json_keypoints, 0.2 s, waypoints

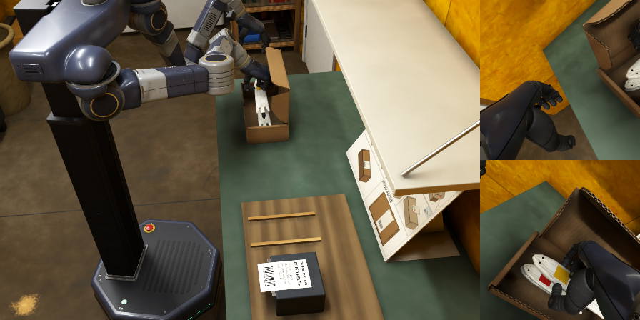R 416 272 922, 0 0 -100, 98 21 0, 18, tips 17 24 107, 17 68 107, 6 45 63, -10 43 56, -22 42 50. L 370 472 972, -8 -2 -100, -98 -17 9, 66, tips 15 -6 125, 21 -87 126, 4 -87 126, -13 -87 121, -28 -90 109. Base. Camera 574 -1123 1870, -13 73 -67, 99 13 -5
{"right": {"points": [416.4, 271.6, 1042.1, 397.7, 268.1, 922.2, 434.8, 276.1, 922.1], "thumb": [16.9, 23.6, 106.7], "index": [17.2, 68.4, 106.9], "middle": [6.4, 44.6, 62.8], "ring": [-9.8, 43.0, 55.7], "little": [-21.7, 41.8, 50.5]}, "left": {"points": [380.4, 474.0, 1091.6, 328.2, 465.0, 975.7, 412.4, 479.2, 968.4], "thumb": [14.7, -6.5, 124.6], "index": [21.2, -87.0, 125.6], "middle": [4.1, -87.3, 125.8], "ring": [-12.5, -87.2, 121.3], "little": [-27.6, -89.9, 109.0]}, "base": [0.0, 0.0, 0.000]}

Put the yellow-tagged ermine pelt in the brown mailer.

{"right": {"points": [419.5, 272.3, 1030.4, 408.2, 270.4, 910.4, 430.7, 275.2, 910.4], "thumb": [17.2, 27.0, 105.1], "index": [18.3, 61.7, 104.4], "middle": [6.4, 44.6, 62.7], "ring": [-10.2, 42.4, 56.0], "little": [-21.1, 41.4, 50.8]}, "left": {"points": [380.2, 473.9, 1091.7, 327.9, 464.8, 975.8, 412.5, 479.2, 968.5], "thumb": [14.7, -6.2, 124.6], "index": [21.2, -87.4, 125.6], "middle": [4.1, -87.5, 125.8], "ring": [-12.5, -87.0, 121.3], "little": [-27.5, -89.5, 109.2]}, "base": [-0.1, 0.2, 0.000]}
